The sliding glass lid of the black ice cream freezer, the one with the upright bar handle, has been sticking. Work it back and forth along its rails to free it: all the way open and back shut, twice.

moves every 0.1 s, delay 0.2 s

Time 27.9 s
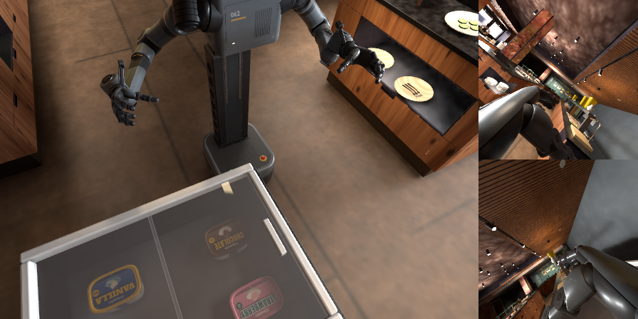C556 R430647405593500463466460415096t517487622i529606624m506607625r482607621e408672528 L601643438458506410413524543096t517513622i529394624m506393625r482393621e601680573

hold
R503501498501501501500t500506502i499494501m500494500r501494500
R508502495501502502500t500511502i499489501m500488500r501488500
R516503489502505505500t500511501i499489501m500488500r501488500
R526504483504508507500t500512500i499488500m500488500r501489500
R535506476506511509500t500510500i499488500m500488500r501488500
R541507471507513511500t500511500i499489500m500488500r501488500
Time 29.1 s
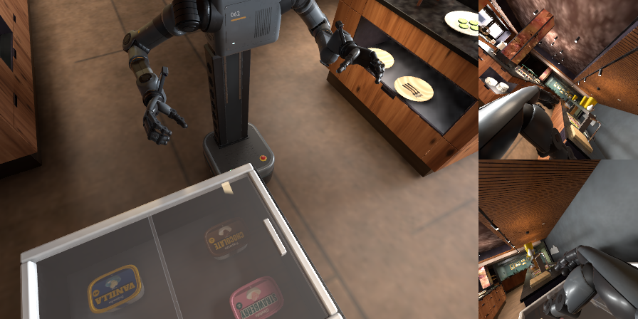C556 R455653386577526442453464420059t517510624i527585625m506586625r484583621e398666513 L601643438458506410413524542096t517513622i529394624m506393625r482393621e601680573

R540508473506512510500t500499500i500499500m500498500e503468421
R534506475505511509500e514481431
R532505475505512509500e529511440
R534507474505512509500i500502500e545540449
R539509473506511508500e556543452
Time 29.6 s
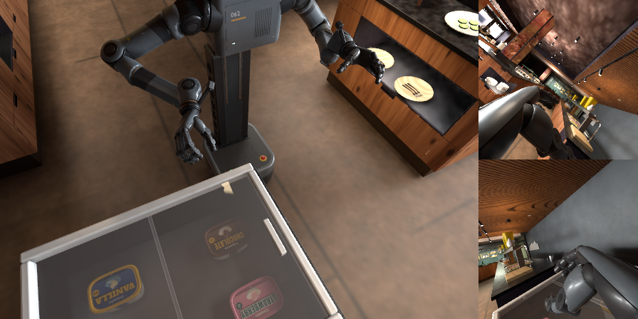C556 R478658367553548430440462429049t517514624i527580625m506581625r484581621e394650473 L601643438458506410413524542096t517513622i529394624m506393625r482393621e601680573

R545511469506512509500e565531449
R549512466506513509500e572518450
R551515466505513508500e574509457
R549518467504511507500e572503467
R545522469504510506500e567499477
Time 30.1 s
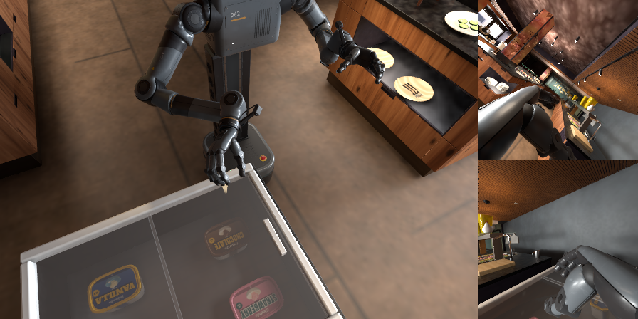C556 R497664352530561427432459439052t517513624i527581625m506581625r484581621e424667445 L601643438458506410413524542096t517513622i529394624m506393625r482393621e601680573

R541525471503508504500e562496484
R535528474502506502500
R528530478501504500500
R520530484
R512527489
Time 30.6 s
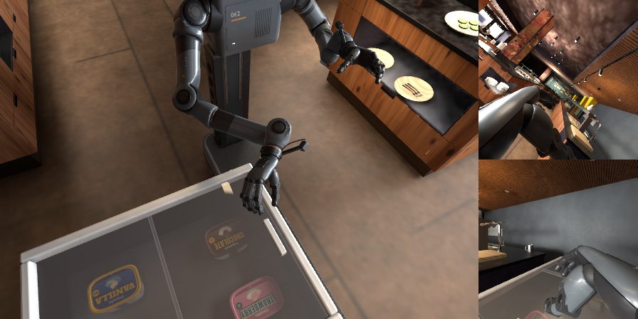C556 R520677336510568428427456448052t517513624i527581625m506581625r484581621e459667432 L601643438458506410413524542096t517513622i529394624m506393625r482393621e601680573

R506520494
R502512497500500499500
R501506499
hold
hold
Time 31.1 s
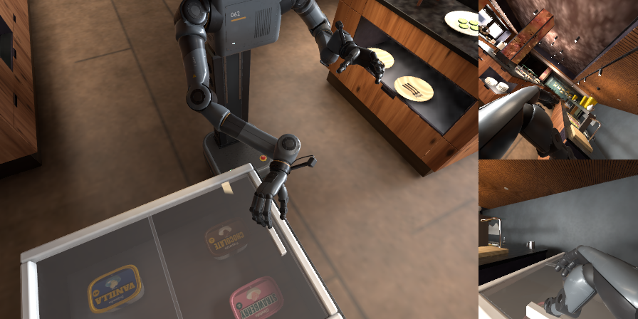C556 R527689331509568427426456449052t517513624i527581625m506581625r484581621e470667433 L601643438458506410413524543096t517513622i529394624m506393625r482393621e601680573

hold
R498508503t500504500i500497500m500497500r500497500
R497516506t500505500i500495500m500495500r500495500
R497523507t500505500m500495500
R497526506t500504500i500495500m500495500r500495500
R498526504t500504500i500495500m500495500r500495500
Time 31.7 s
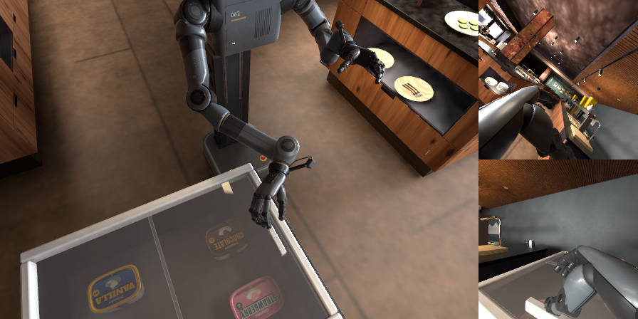C556 R527693332509568427426456449047t517515624i526579625m506579625r485579621e470668434 L601643438458506410413524543096t517513622i529394624m506393625r482393621e601680573

R499523503t500504500i500495500m500495500r500495500e502503503
R500517502t500504500i500495500m500495500r500495500
R499511500t500504500i500495500m500495500r500495500
R500507500t500504500i500495500m500495500r500495500
R500505500t500505500i499495500m500495500r500495500
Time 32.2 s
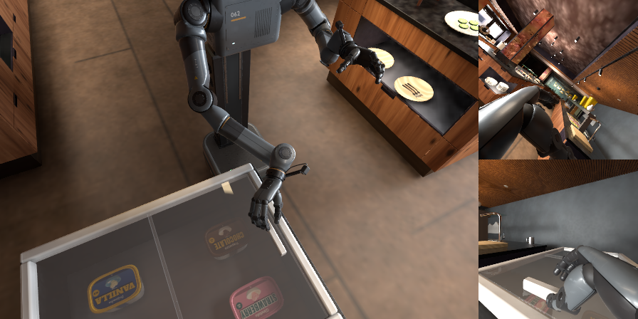C556 R526705334509568427426456449034t517521624i526571625m506571625r485571621e471671436 L601643438458506410413524543096t517513622i529394624m506393625r482393621e601680573

Rt500505500i499495500m500495500r500495500
Rt500505500i499495500m500495500r500495500
Rt500505500i499494500m500497500r500494500
Rt500505500i499494500m500500499r500494500
Rt500505500i499494500r501494500
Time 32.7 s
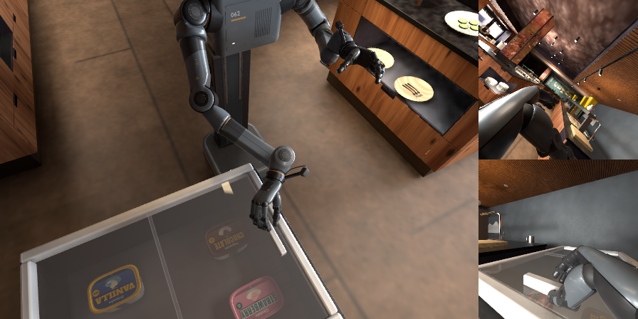C556 R526707334509568427426456449021t517527624i525565625m506565625r486565621e471671437 L601643438458506410413524543096t517513622i529394624m506393625r482393621e601680573

Rt500505500i499494500r501494500
Rt500500499i499494500r501494500
Rt500502499i500498499r500499499
Rt501513496i500494497m500496499r500498499
Rt502524492i499490495m500494498
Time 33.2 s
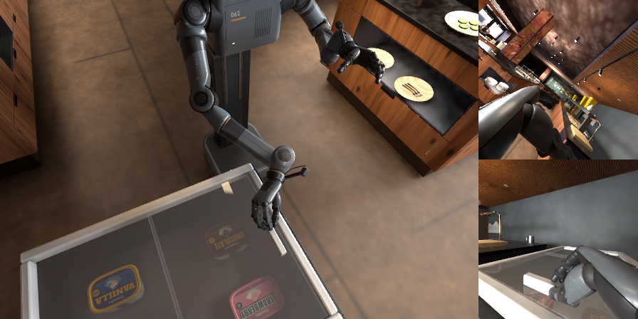C556 R526707334509568427426456449012t517532624i524555625m506565624r487556622e471671437 L601643438458506410413524543096t517513622i529394624m506393625r482393621e601680573

Rt503530487i499487493m500492497r500495498
Rt503525490i499490495r500494497
Rt504527488i499490495m500491496r501492497
Ri499492496
Ri499491496m500490496r501493497
L500500500
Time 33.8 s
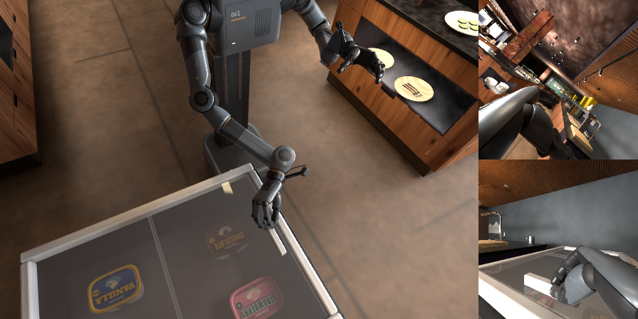C556 R526707334510568427426456449005t517536623i524549622m506564624r487557622e472671437 L601643438458506410413524543096t517513622i529394624m506393625r482393621e601680573

R494500497
R486500493
R474500488
R462500482
R454500478i499493497
R449500476
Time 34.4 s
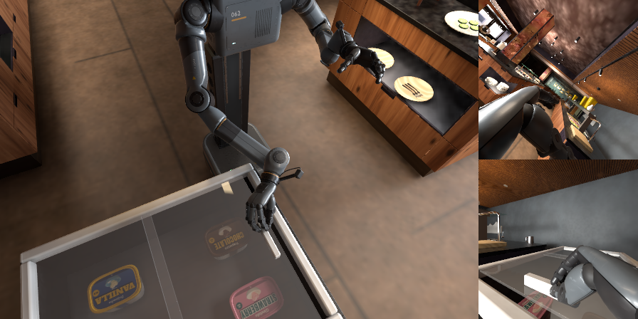C556 R521707332510568427426456449004t517535623i524549622m506564624r487556621e468672436 L601643439458506410413524543096t517513622i529394624m506393625r482393621e601680574

R449500476e471493496
R449500476e474491495
R449500476
R448500476
R448501476
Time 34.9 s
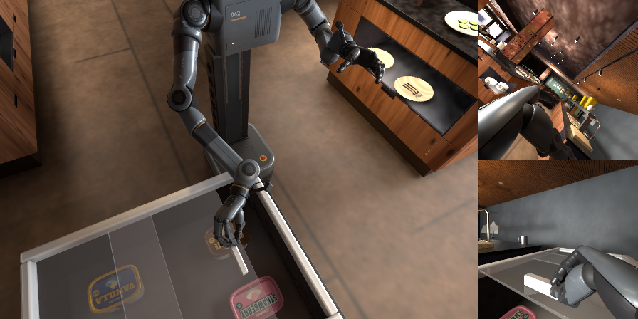C556 R494707320510568427426456449004t517535623i524548622m506564624r487556621e453669435 L601643438458506410413524543096t517513622i529394624m506393625r482393621e601680573

R449501476
R452501477
R457501480 L499500499
R466501484
R473501488
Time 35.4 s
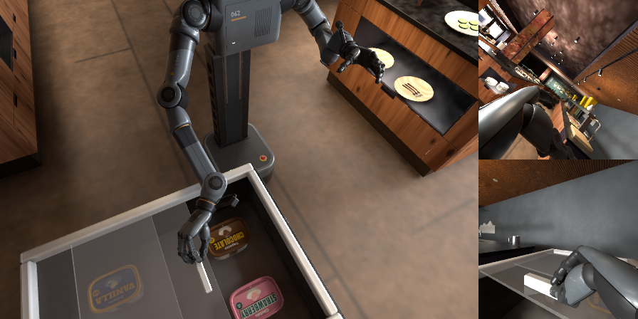C556 R471707309510568427426456449004t517535623i524549622m506564624r487556621e445666434 L601643439458506410413524543096t517513622i529394623m506393625r482393621e601680574

R480501491
R485501494e500495497
R489501496e499495496
R491501496t504527488i500494497m500490496r501492496e501498498
R493501497e502500499
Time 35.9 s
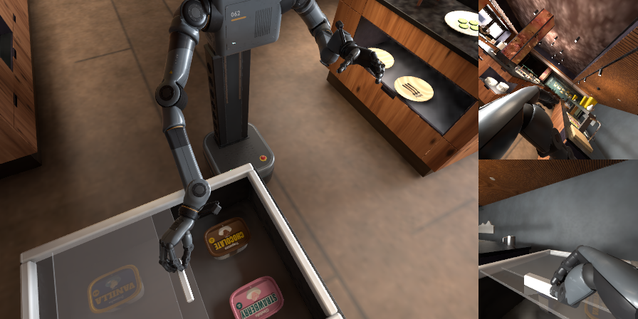C556 R458707303510568427426456449004t517535623i524549622m506564624r487556621e445664433 L601643438458506410413524543096t517513622i529394624m506393625r482393621e601680573

hold
hold
Rt504528487i500496498r500494497
hold
R498501500
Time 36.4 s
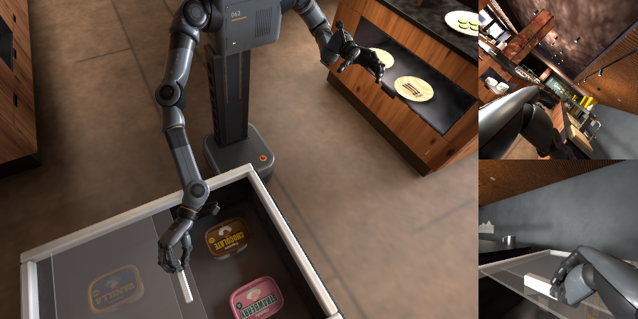C556 R457707303510568427426456449004t517535623i524548622m506563624r487556621e445663432 L601643439458506410413524542096t517513622i529394624m506393625r482393621e601680574

R507501504
R520501510
R537500518t503526489i499493497m500488495r501492496 L500499501
R549500524
R556500527t503523490i499491497m500486494r501490495
R558500527e514507502
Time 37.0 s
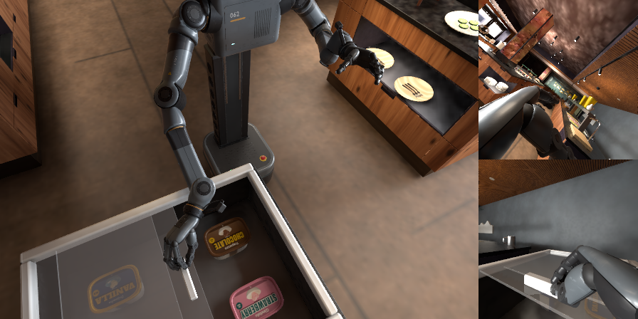C556 R461707305509568427425456450003t518538622i524551623m506566625r486559622e444665434 L600643437457507410413524543096t517513622i529394624m506393625r482393621e601680573

R557500527e518506501
R556500526e522507502
R556500526t503525490m500485494e526507502
R557500527e529506502
R557500527e532505503
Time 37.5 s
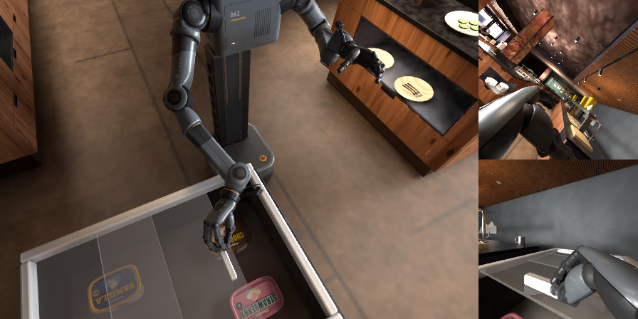C556 R492707319509568427426456450003t518538622i524549623m506566625r486559622e451669435 L601642438458506410413524543096t517513622i529394624m506393625r482393621e601680573

R554500525e532504503
R545500521
R535500516 L500500500
R527501512t503525488i499491496m500484493
R520501509
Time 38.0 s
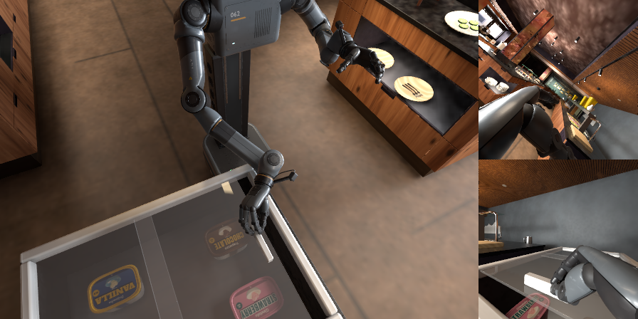C556 R516707330509568427426456449003t517538623i524550623m506566625r486559622e466671436 L601643438458506410413524542096t517513622i529394624m506393625r482393621e601680573

R515501506
R511501504
R508501503
hold
hold
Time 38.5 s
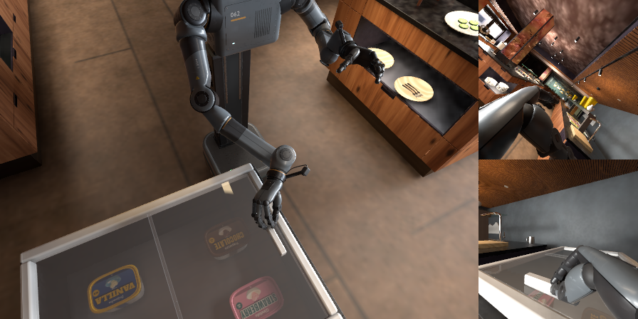C556 R527707335509568427426456450002t517539623i524550623m506566625r486559622e472672437 L601643438458506410413524543096t517513622i529394624m506393625r482393621e601680573

hold
R498500498t502524490i499492497m500483493
R488500493
R472501486
R457501479t503526488i499488494m500487494r501493497
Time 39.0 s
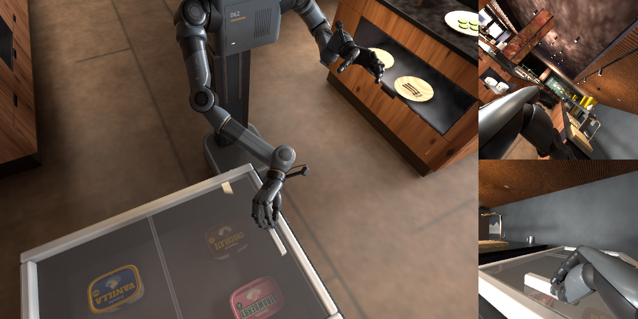C556 R526707334510568427426456449002t517538623i524549623m506565625r486558621e472672437 L601643439458506410413524542096t517513622i529394624m506393625r482393621e601680573

R446501473t503527488e468495494
R442501472i499489494e467493494 L497500497
R442501472e469493496
R445501474e474493497
R446501474
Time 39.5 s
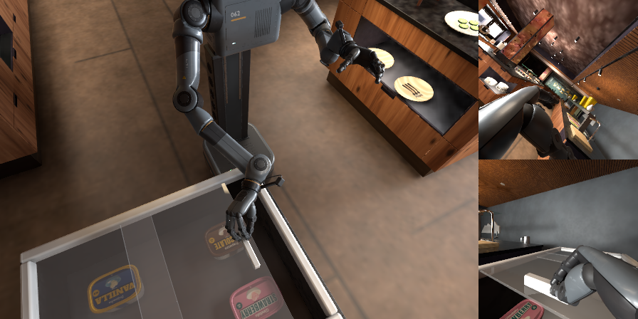C556 R503707324510568427426456449002t517537623i523547623m506564625r486558621e458671435 L601643438457506410413524543096t517513622i529394623m506393625r482393621e601680573

R445501474
R445502474 L499500499
R447502474 L499500499
R453502477
R461502481
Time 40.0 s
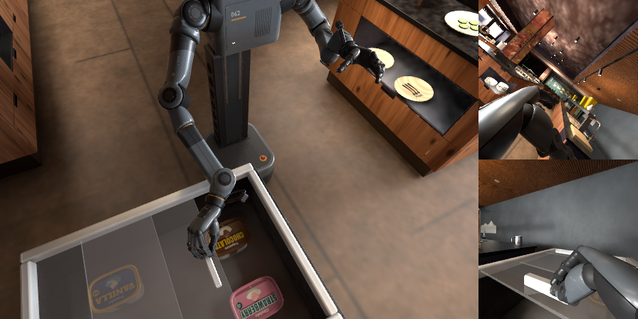C556 R475707311510568427426456449002t517537623i523547622m506564624r486558621e446667434 L601643439458506410413524543096t517513622i529394624m506393625r482393621e601680573

R470502486
R477502489
R484502493 L499500499
R489502495
R493502497
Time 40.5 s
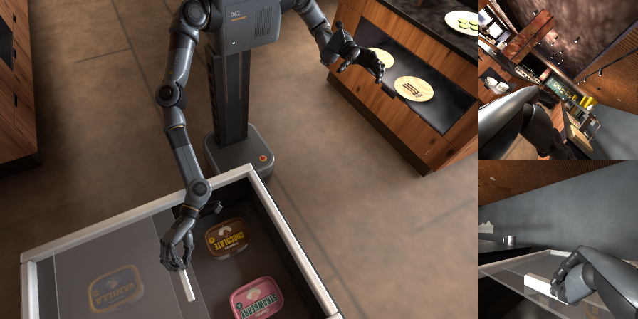C556 R458707304510568427426456449002t517537623i523547622m506564624r486558621e445664433 L601643439458506410413524543096t517513622i529394623m506393625r482393621e601680573

Rm500487495
R502502500e499498499
R512502505e498500500 L498500498
R528502513e499504503 L499500498
R544501521m500486494 L501500501
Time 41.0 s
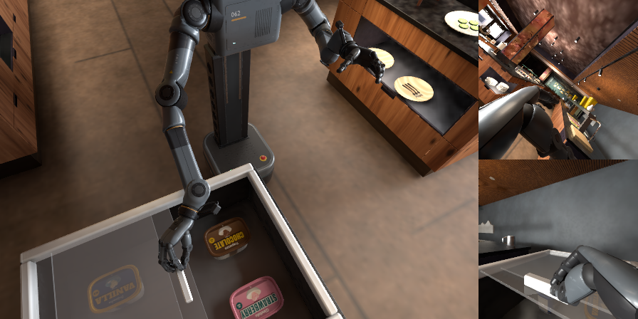C556 R458706304509568427426456450002t517537623i523547622m506565625r486558621e444663433 L601643438458506410413524543096t517513622i529394624m506393625r482393621e601680573

R553501525 L502500502
R557501527 L502500503
R558501527
R557501527e521508502
R556501526e523506501
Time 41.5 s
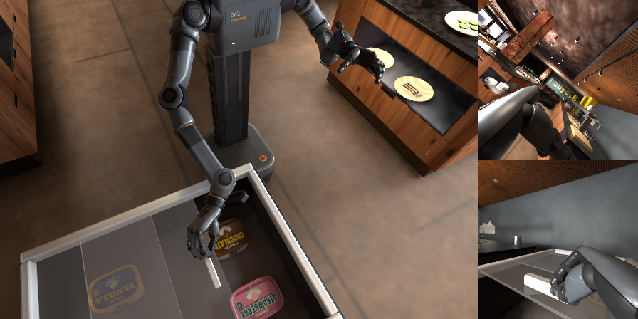C556 R481707314509568427426456450002t517538623i524547622m506565625r486559622e446667434 L601643438458506410413524543096t517513622i529394624m506393625r482393621e601680573

R557501526e527506501
R557501527e530506503 L501500500
R555501526e532504504
R549501523e531503504
R541501519e528502504
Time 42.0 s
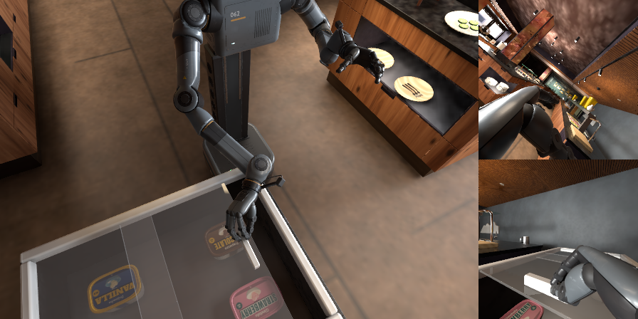C556 R506707325509568427426456450002t517538623i524547622m506565625r486559622e458671435 L601643438458506410413524543096t517513622i529394623m506393625r482393621e601680573

R532501515e522501503
R524501511
R517501507
R512501505
R509502504
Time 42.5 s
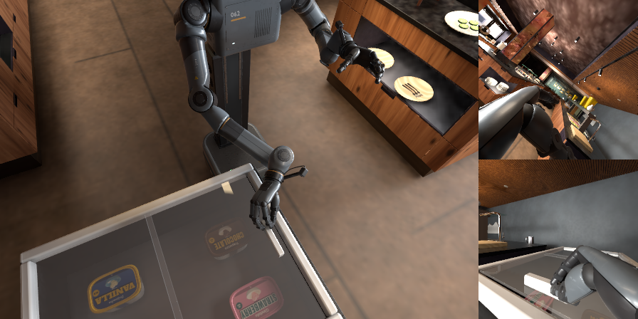C556 R525707334509568427426456450002t517538623i524547622m506565625r486559621e471671437 L601643438458506410413524543096t517513622i529394624m506393625r482393621e601680573

R508502503
R508501503t504525489m500484493
hold
hold
hold
R505501502t502513496i500494498m500492497r500496498
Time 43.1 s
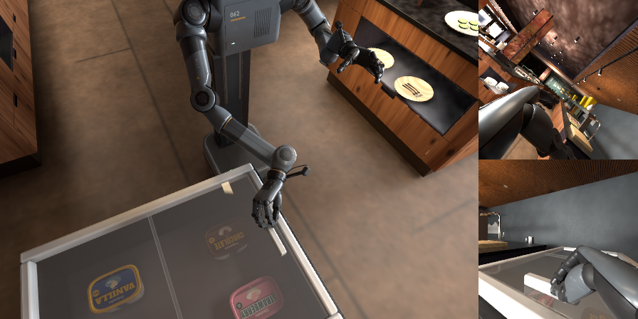C556 R527707335508568427426455450002t517538623i524547623m506565625r486559622e473671437 L600643438458506410413525543096t517513622i529394624m506393625r482393621e601680573

R503501501t499500500i500499500m500499500r500499500
R502501500t500499500i500501500m500501500r500501500
R501500500t500498500i500502500m500501500r500501500
R501495500t500498500i500502500m500501500r500502499
R501489500t500498500i500503500m500502500r500502499
R500479503t500491500i501514501m500507499r499508499 L500500500
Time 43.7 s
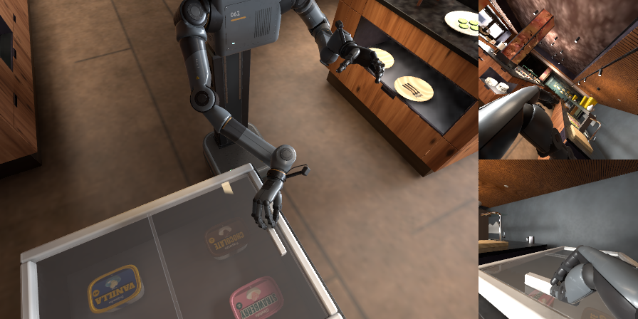C556 R527707335509568427426456449005t516536623i524549623m506568626r486561622e472671437 L601643439458506410413524542096t517513622i529394624m506393625r482393621e601680574

R496469506t500486500i502519501m500512499r499508499 L500500500
R492463511t501482500i502522501m500514499r499513500
R491461516t500481500i502523501m500516500r499516500e478497496
R490463521t500481500i502522501m500518500r499515501e477498497
R489465525t500481500i502521500m500519500r499516501e478500499
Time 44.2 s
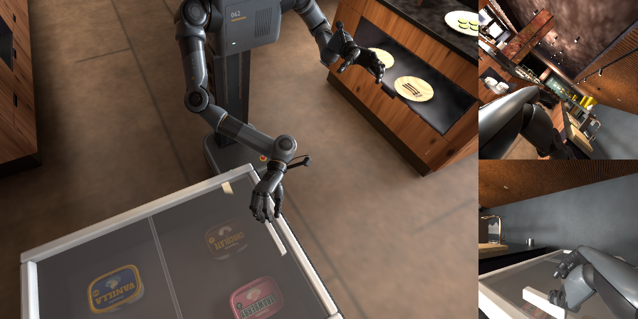C556 R526694337510568428426456449033t516523624i525567624m506579625r485571621e466671436 L601643438458506410413524543096t517513622i529394624m506393625r482393621e601680573

R489468526t500481500i502519500m500518500r499516499e481501501
R491471525t501483499i502518499r498519499e485501501
R493478519t500487498r499513499e490500501
R495485512
R497492505t500497499r500504500
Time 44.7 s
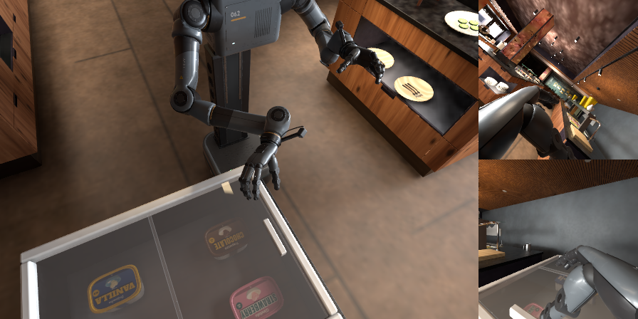C556 R520676350510568428426456449093t517494624i529601625m506605625r483597621e455671436 L601643438457506410413524543096t517513622i529394624m506393625r482393621e601680573

hold
hold
hold
hold
hold
